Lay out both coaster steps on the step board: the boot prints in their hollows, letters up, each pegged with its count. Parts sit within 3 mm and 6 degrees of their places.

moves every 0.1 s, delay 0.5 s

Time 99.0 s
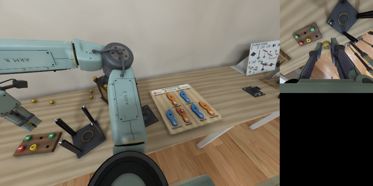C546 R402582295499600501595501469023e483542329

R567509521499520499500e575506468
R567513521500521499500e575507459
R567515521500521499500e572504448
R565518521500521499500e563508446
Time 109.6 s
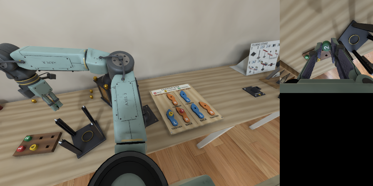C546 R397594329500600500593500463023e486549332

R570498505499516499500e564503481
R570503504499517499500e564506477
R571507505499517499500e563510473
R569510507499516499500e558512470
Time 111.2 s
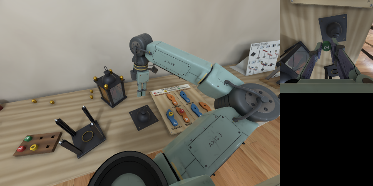C546 R503597350499600499530500405023e569555293

R555528530501507499500
R552526529501504499500
R541522525
R532518520
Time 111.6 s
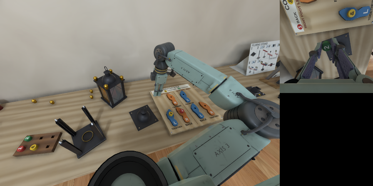C546 R531609362499600500509500400023e576564285

R522513515
R514509511
R507505506500500500500
hold
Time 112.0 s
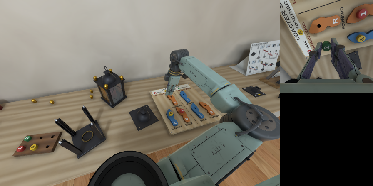C546 R553620373499600500502500400023e577570287

hold
hold
hold
hold
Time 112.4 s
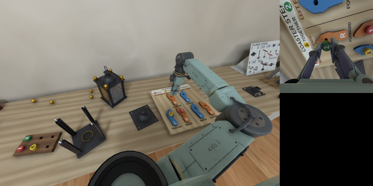C546 R560624378500600500502500400023e576572289

R500506500
R500512500
R500515500500499500500
R500512500
R500511500
R500512500
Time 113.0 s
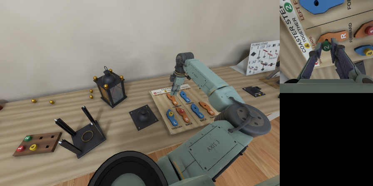C546 R560624378500600500502500400023e576572289

R500512500
R500512500
R500509500
hold
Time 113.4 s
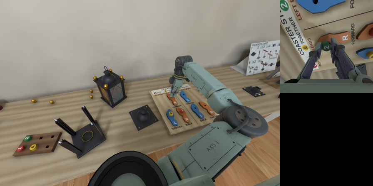C546 R560629378500600500503500400023e576575289

hold
R500503500
R500501500500500500510
R500500500
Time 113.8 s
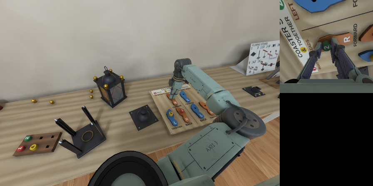C546 R560633378500600500503500400023e576576289

hold
hold
R500498500
R500493501
R499487500
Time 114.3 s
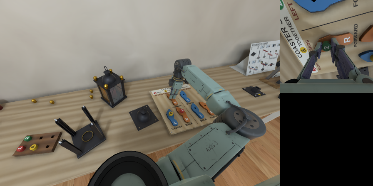C546 R560633378500600500503500400029e576576289

R493485497
R486485494
R473481489
R461475484
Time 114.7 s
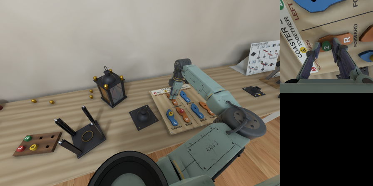C546 R560632378500600500503500400033e576576289

R451470480e499486498
R446467477500498500500e497485501
R442467476499495500500
R441467475499493500500
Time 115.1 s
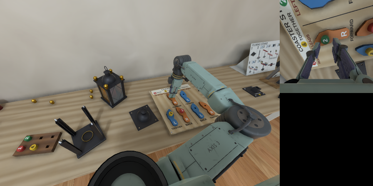C546 R554625375500600500503500400033e576572288

R440468475499492501500
R441470475499491501500
R440471475499490501500
R438472475499490501500e482483521
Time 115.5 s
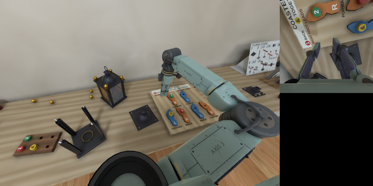C546 R532612366501600501506501400033e575565288

R439475475500490501500e479485524
R437476474500489501500
R438479473499488500500
R436480473499488500500
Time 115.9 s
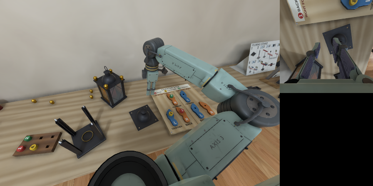C546 R507599355501600500519500402033e570556293

R435482473499488501500
R436484473499488501500e458483528
R435486472500488501500e453483527
R435489472500488501500e450487527
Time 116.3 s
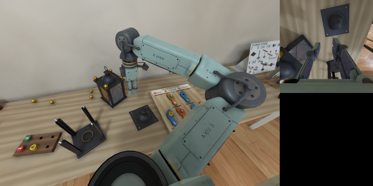C546 R482589345501600501533500406033e560548303

R435492473500488501500e444499532
R436495473499488501500e440502529
R435499473499487501500e438497521
R434501472500487501500e433501519
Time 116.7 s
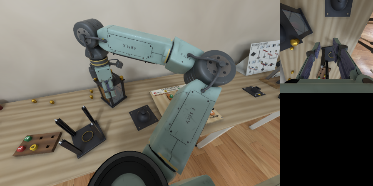C546 R456583333501600500549500413033e542540314

R434504472500488501500e431509517
R434508473500488501500e430509510
R436511474500489501500e434505502
R436513472500489501500e434505496
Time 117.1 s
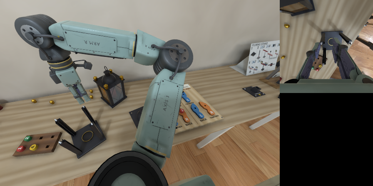C546 R432580322501600500562499421033e524539323

R436518473500489501500e436508492
R437523474500489501500e437512489
R439528476501490501500e441515486
R442532477501490501500e444520484
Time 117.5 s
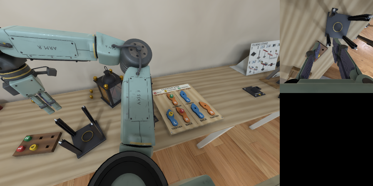C546 R402583309501600500576499435033e488540328

R446539479500491501500e449523483
R449546480500492501500e453527482
R458552484500493502500
R469554488501494502500
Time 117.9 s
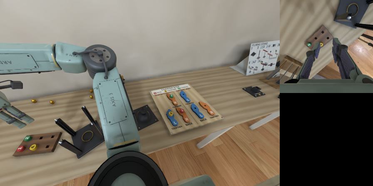C546 R376592298501600500585499447033e461545323

R481549494
R488543497500499501500
R494532500
R498521501
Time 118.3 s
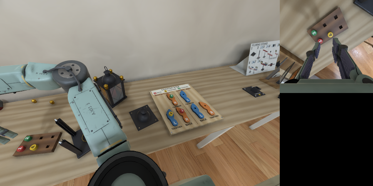C546 R356609289501600500591499458033e441555316

R500510501
hold
hold
hold
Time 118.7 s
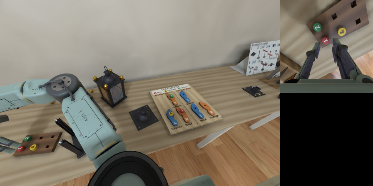C546 R350625286501600500592499461033e436563314

R500507501
R500513501
R500516500
R500513500500500500481
R500508500
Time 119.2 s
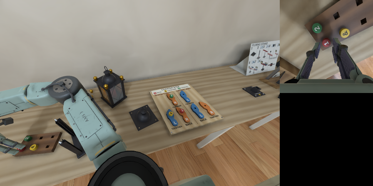C546 R350629286500600500592500461033e436565314

hold
hold
hold
hold
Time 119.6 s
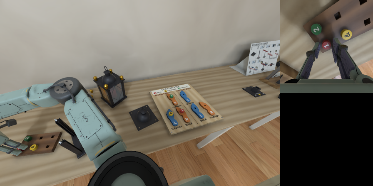C546 R350634287500600500592500460033e436568315

hold
R500492500
R501485501
R503483504
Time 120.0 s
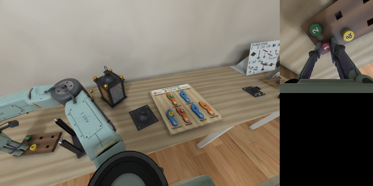C546 R350636287500600500592500461024e436568315

R506485509
R514482519500501500500
R521476529500502500500
R529468537500504500500
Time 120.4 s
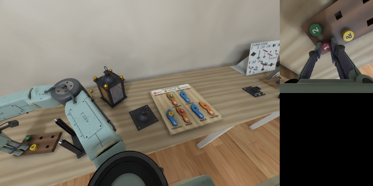C546 R350634287500600500592500461023e436567315

R535464541500506499500
R540463543500508499500
R542463543500509499500
R544465540500509499500
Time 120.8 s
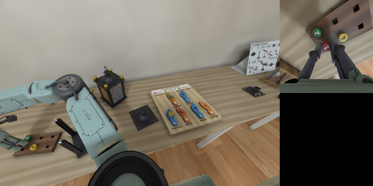C546 R354626292500600500592500460023e443562319

R546466538500509499500e547485511
R549468535500509500500
R553469533499510499500
R557471529500511499500
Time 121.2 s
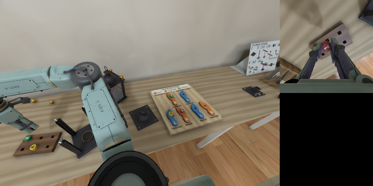C546 R369611310499600500587501451023e460554327

R560474524500511499500
R563478518500511499500e559491496
R565481514499511499500
R566486509499512499500
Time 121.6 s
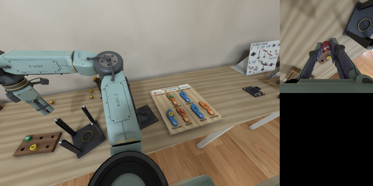C546 R388598325499600500580501440023e481547331

R569489506500512499500
R569494502500512499500e564502480
R570497500499512499500e563507477
R569501499499512499500e561509473
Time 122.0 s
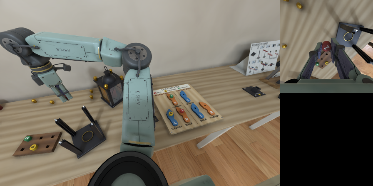C546 R413587334499600501570501428023e505543329

R569503498499512499500e558511468
R570506497499513499500e557514463
R570508498499513500500e553517460
R569511499500512500500
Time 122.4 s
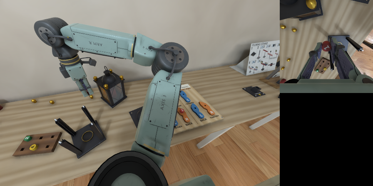C546 R442583337500600501557501418023e533543321

R568512499500512499500e543506447
R568514500499512499500e538505444
R567515502499512499500e532508447
R566518504500512500500e525505447
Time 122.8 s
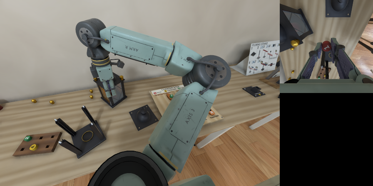C546 R471585336500600500541500409023e557548306

R568520505500512500500e521507449
R567519506501511499500
R566521508500511499500
R564522509500511499500e507502468
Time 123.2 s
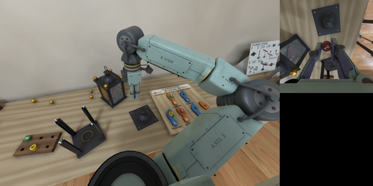C546 R499590336499600500525500403023e573553285

R566523510500511499500e505501472
R565522511501510499500
R565524512501509500500
R564525513500509499500
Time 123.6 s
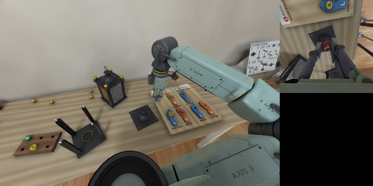C546 R527598338499600500509500400023e581557267

R564525513500509499500
R559524513501508499500
R555523513501507499500
R547520512500506499500
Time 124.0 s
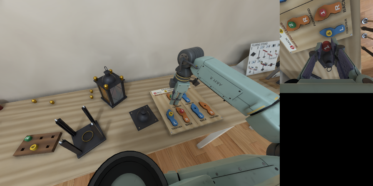C546 R554607343499600500493500400023e583561258

R537516510500504499500
R526512508
R516508507501501499500
R507504504
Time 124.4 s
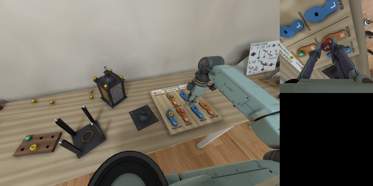C546 R580618348499600500481500402023e584567258

hold
hold
hold
hold
